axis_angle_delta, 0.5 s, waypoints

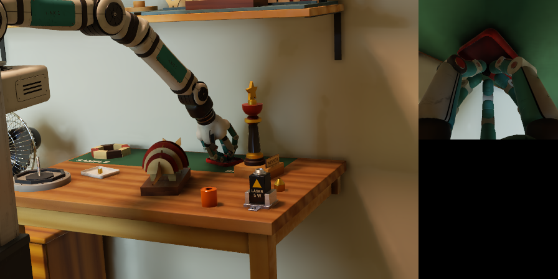R 825 -312 27, 52 -21 -83, 59 78 18, 20, tips 0 -19 146, 15 -5 146, 10 14 146, -11 14 146, -17 -6 146. Base. Camera -1181 -877 510, 94 29 -20, 28 -96 -6

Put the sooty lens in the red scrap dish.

position: 0.7 1.2 2.5; gripper: 2.5; thumb: 0.0 -0.2 0.0; index: 0.7 -0.2 0.1; middle: 0.1 0.2 0.0; ring: -0.2 0.2 0.0; little: -0.3 -0.1 0.0
base: 0.0 0.0 0.0
